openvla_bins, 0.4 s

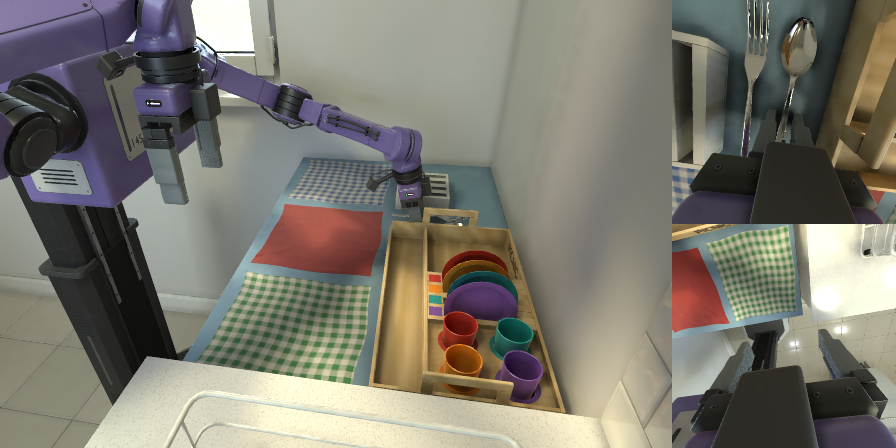R -184 -64 550, 2 84 54, -17 53 -83, 94. L 204 -3 1055, 26 83 49, -18 54 -82, 24. Base. Camera 1405, -2 -84 -54

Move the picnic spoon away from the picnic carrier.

128 128 128 128 128 128 255 128 128 128 128 128 128 30 128 128 128
